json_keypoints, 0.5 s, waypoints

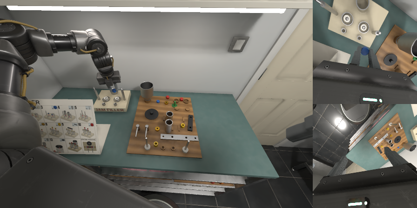R 266 -183 488, 11 16 -98, 20 96 18, 110. L 549 466 193, 14 9 -99, 54 -84 0, 22. Base. Head 21 46. Camera 125 29 648, 64 25 -72, 36 -93 0
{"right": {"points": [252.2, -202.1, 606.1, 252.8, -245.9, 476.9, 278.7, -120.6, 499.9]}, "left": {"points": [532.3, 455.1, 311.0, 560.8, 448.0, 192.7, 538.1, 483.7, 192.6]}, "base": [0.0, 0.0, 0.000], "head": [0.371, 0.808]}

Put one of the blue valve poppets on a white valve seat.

{"right": {"points": [252.6, -201.9, 606.1, 253.1, -245.8, 476.9, 279.0, -120.4, 499.8]}, "left": {"points": [557.2, 562.1, 267.4, 583.3, 567.7, 149.3, 559.1, 589.3, 149.4]}, "head": [0.369, 0.807]}
